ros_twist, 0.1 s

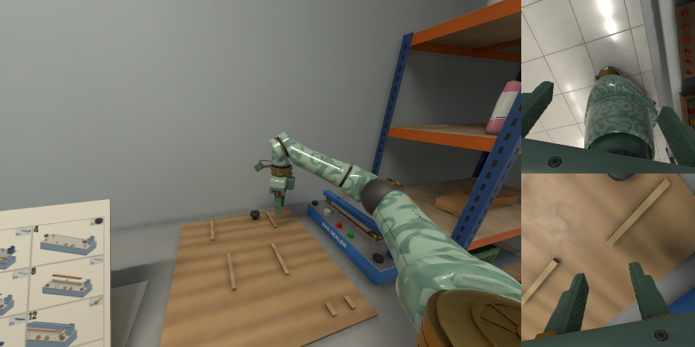R 541 -489 104, -1 1 -100, 44 -90 -1, 44. L 331 350 63, -7 0 -100, 49 -87 -3, 110. Base. Head -46 20. Camera 222 -67 422, 65 -67 -35, -72 -70 0

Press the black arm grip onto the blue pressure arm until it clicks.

right_twist: {linear: {x: 0.230, y: 0.031, z: -0.067}, angular: {x: 0.02, y: 0.03, z: -0.16}}
right_gripper: {position: 0.050}
left_twist: {linear: {x: 0.000, y: 0.000, z: 0.000}, angular: {x: 0.00, y: 0.00, z: 0.00}}
left_gripper: {position: 0.110}
cmd_vel: {linear: {x: 0.000, y: 0.000}, angular: {z: 0.00}}
head: {pan: 0.00, tilt: 0.00}
